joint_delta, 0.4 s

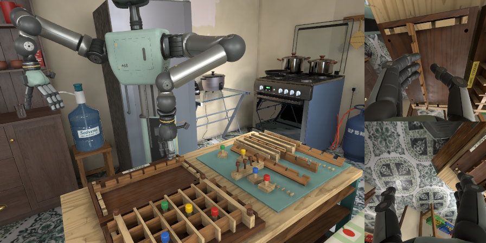R joints 133 45 -128 115 -74 24 63, 485 -270 349, 0 0 -100, 0 100 0, 126, tips 0 -75 145, 23 74 147, 0 74 147, -23 74 147. L joints 87 52 -111 118 -68 -7 6, 407 233 117, -7 -6 -100, 84 53 -9, 21, tips 0 20 144, 23 -19 146, 0 -18 146, -23 -19 146. Torso joints 834. Base. Camera 1210 511 542, -92 -24 -32, -23 97 -6

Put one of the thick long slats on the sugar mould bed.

R500500500499500500500500i500500500m500500500r500500500 L538658443534504493228501t500501500i500500500m500500500r500500500
